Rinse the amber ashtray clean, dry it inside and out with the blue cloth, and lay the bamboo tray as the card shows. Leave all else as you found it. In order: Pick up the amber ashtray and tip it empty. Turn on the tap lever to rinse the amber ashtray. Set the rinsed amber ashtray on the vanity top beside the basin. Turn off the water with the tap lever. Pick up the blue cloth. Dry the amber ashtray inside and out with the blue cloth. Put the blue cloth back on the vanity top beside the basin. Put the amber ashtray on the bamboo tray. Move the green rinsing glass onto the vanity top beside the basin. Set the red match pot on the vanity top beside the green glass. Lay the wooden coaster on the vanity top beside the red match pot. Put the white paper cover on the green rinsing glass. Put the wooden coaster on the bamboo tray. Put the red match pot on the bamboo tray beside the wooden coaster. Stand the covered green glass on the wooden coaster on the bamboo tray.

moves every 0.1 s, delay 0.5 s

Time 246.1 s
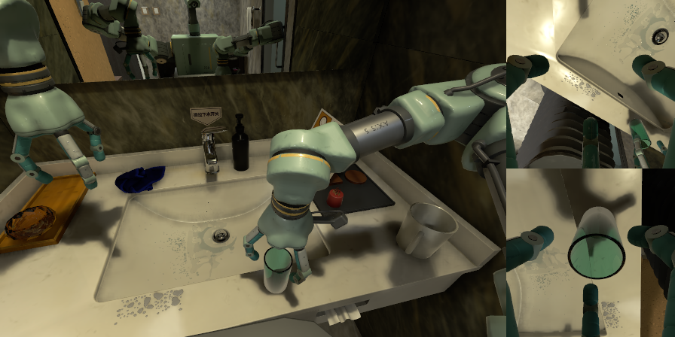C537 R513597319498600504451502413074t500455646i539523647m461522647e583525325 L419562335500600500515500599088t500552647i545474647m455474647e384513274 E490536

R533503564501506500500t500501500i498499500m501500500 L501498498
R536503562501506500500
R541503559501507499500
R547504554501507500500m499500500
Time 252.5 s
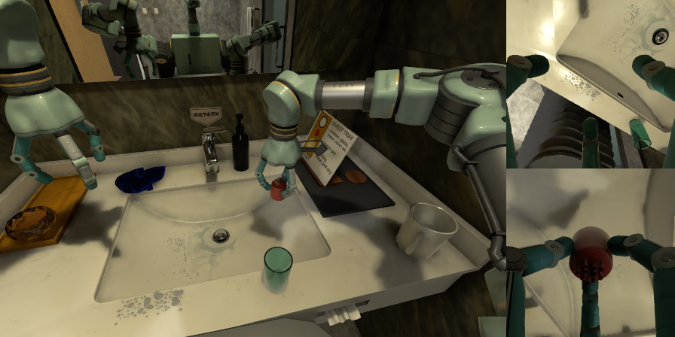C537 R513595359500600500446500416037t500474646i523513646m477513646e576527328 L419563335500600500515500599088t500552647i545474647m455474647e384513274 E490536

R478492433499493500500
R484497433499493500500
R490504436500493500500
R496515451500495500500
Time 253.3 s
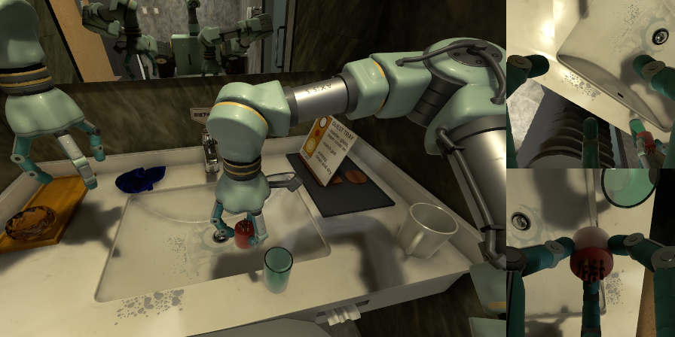C537 R495591319500600501461501408037t500474646i524513646m478514646e564521328 L419563335500600500515500599088t500552647i545474647m455474647e384513274 E490536

R501534499
R501533499
R501532500
R501526500
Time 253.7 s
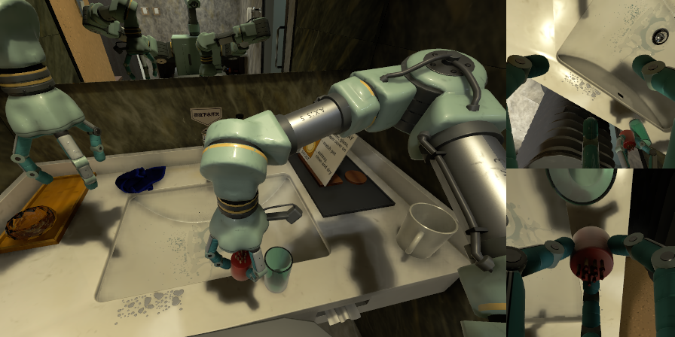C537 R495600311500600500463500407037t500474646i524513646m478513646e561526330 L419563335500600500515500599088t500552647i545474647m455474647e384513274 E490536

R501519499
R501511499
R501507499t500505498i492496497m507496497
Rt500502499i497499499m503499499
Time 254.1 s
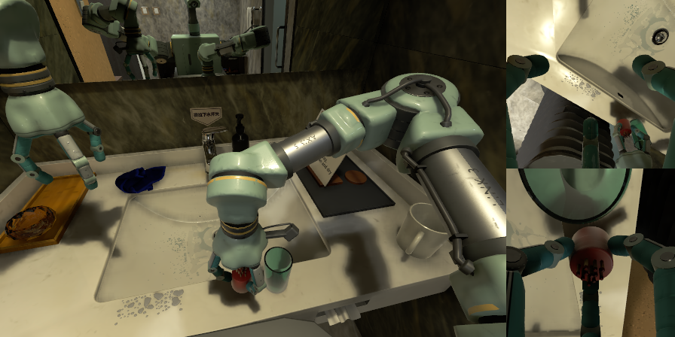C537 R495611311500600500464500407037t500474646i524513646m478513646e559534332 L419563335500600500515500599088t500552647i545474647m455474647e384513274 E490536

Rt500499500i501500500m499500500
Rt500498500i502501500m498501500
Rt500497500i503502500m497502500
Rt500496500i504502500m497502500
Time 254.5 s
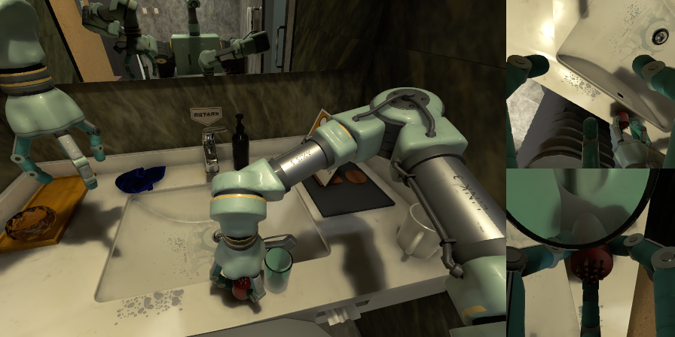C537 R495617311500600500464500407037t500474646i524513646m477513646e559538333 L419563335500600500515500599088t500552647i545474647m455474647e384513274 E490536

Rt500493500i505503500m494504500
Ri504503500
Rt500496501
Rm498501500
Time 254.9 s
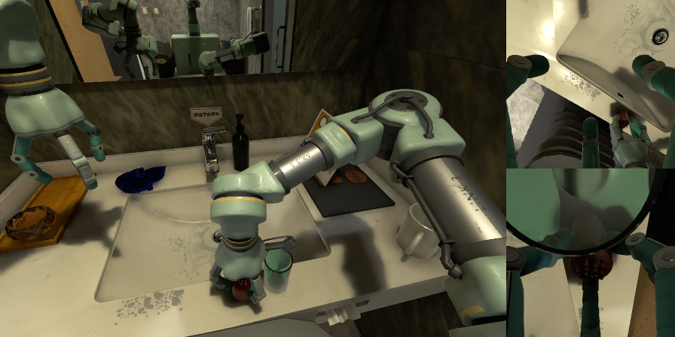C537 R495617311500600500464500407041t500472646i526514646m475514646e559538333 L419563335500600500515500599088t500552647i545474647m455474647e384513274 E490536

hold
hold
hold
hold
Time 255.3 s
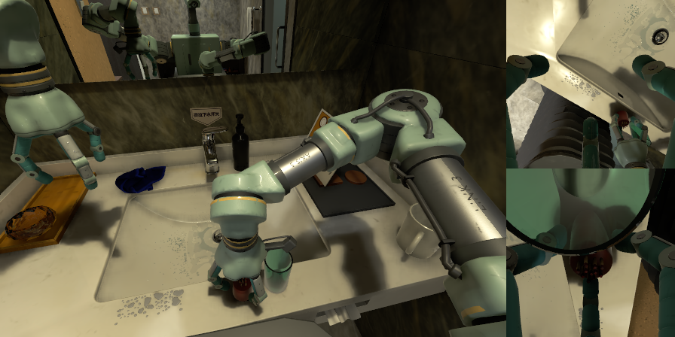C537 R495617311500600500464500407054t500465646i530517647m470518647e559538333 L419563335500600500515500599088t500552647i545474647m455474647e384513274 E490536

R502500499
hold
hold
hold
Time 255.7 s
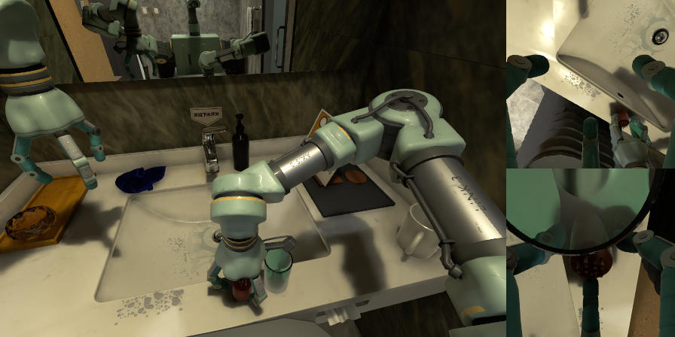C537 R495617311500600500464500407055t500464647i531518647m469518647e559538333 L419563335500600500515500599088t500552647i545474647m455474647e384513274 E490536

R501491499
R501481499
R501464499
R502451501500501500500t500496500i503502500m496502500
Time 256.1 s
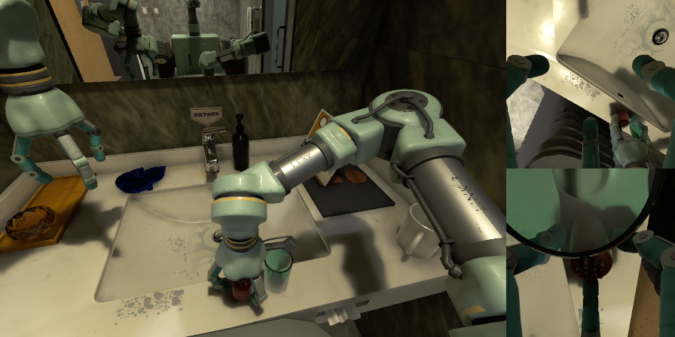C537 R495617311500600500464500407055t500464647i531518647m469518647e559538333 L419563335500600500515500599088t500552647i545474647m455474647e384513274 E490536

R507444508500503499500t500488500i511506500m489506500
R513445518500506499500t500488500e523465486
R523458531500509500500e533474486
R531473542500513500500
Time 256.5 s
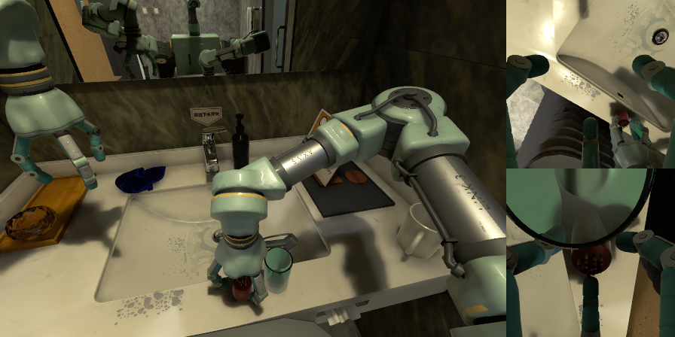C537 R495613311499600500464500407055t500464647i531518647m469518647e560535333 L419563335500600500515500599088t500552647i545474647m455474647e384513274 E490536

R539485548500515500500
R545490549500517500500
R551492543500517500500
R556494537501517500500
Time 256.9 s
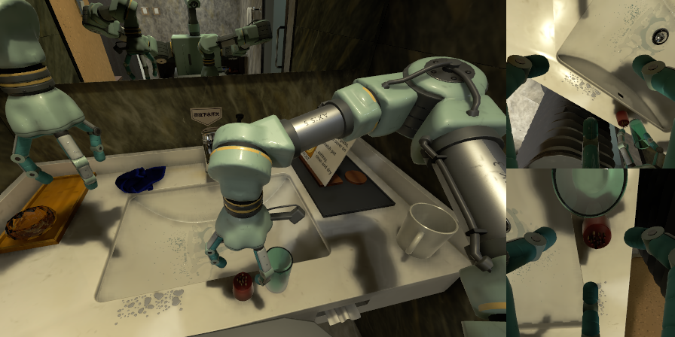C537 R498596316500600500459500409078t500453647i540523647m460523647e566524329 L419563335500600500515500599088t500552647i545474647m455474647e384513274 E490536

R560495528501517500500
R564496522501517500500
R565497518500517500500
R566497516500517499500
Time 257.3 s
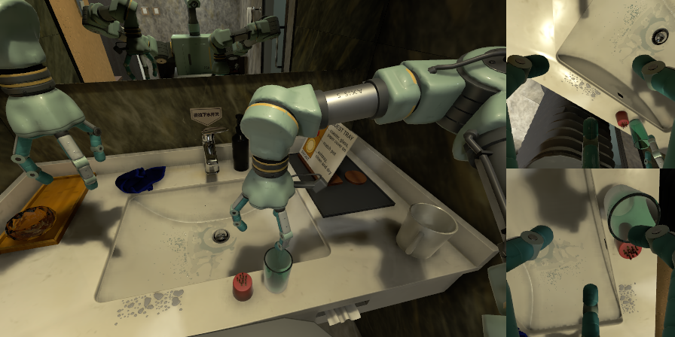C537 R511592332500600500443500418080t500452647i541524647m459524647e581523325 L419563335500600500515500599088t500552647i545474647m455474647e384513274 E490536

R566498515500516499500
R566497514500516499500
R565498514500516500500e536506471
R562497513500516500500e531506473
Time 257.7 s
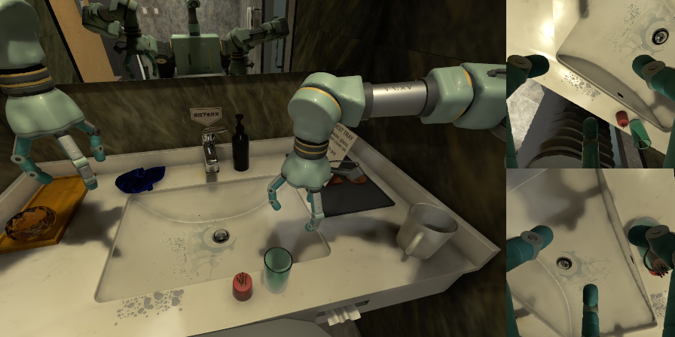C537 R531591341499600500429500430080t500452647i541524647m459524647e598525318 L419563335500600500515500599088t500552647i545474647m455474647e384513274 E490536

R551498510500513500500
R537498507500509499500
R521498504500505499500
hold
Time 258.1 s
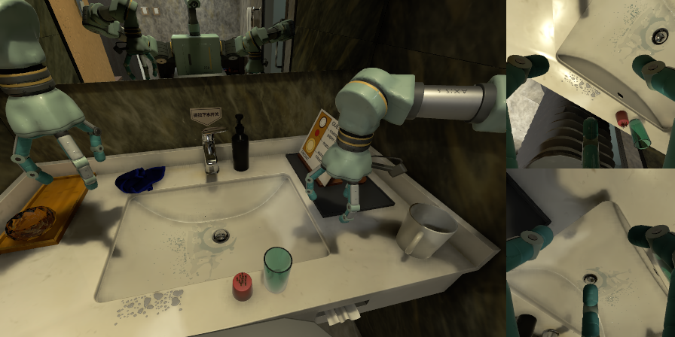C537 R552590346500600500417500444080t500452647i541524647m459524647e612528308 L418563335500600500515500599088t500552647i545474647m455474647e384513274 E490536

hold
hold
hold
hold
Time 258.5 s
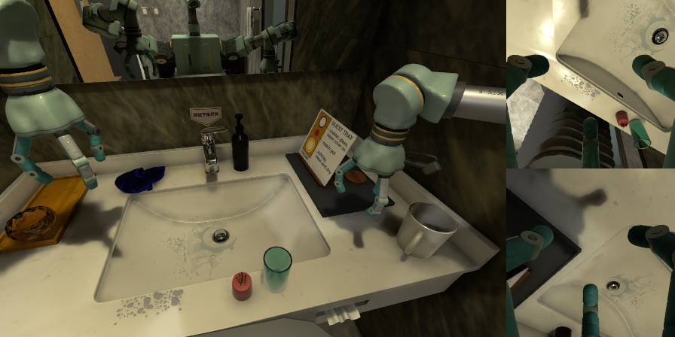C537 R566590349499600500411499455080t500452647i541524647m459524647e619529302 L418562335500600500515500599088t500552647i545474647m455474647e384513274 E490536

hold
R499498499
R498498499
hold
